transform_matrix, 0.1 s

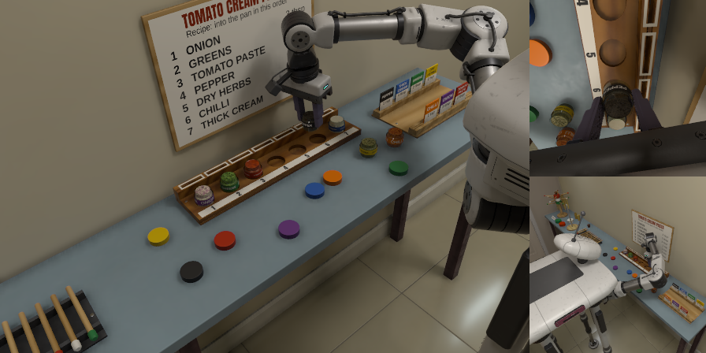R 702 16 804, 2 -14 -99, 98 19 -1, 40. Base. Camera 16 618 1379, 65 -43 -63, -61 -79 -8
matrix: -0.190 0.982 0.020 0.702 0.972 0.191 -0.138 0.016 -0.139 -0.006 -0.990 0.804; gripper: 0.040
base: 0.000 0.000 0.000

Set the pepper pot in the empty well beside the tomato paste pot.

matrix: -0.052 0.999 0.001 0.700 0.989 0.052 -0.139 0.074 -0.139 -0.006 -0.990 0.797; gripper: 0.001
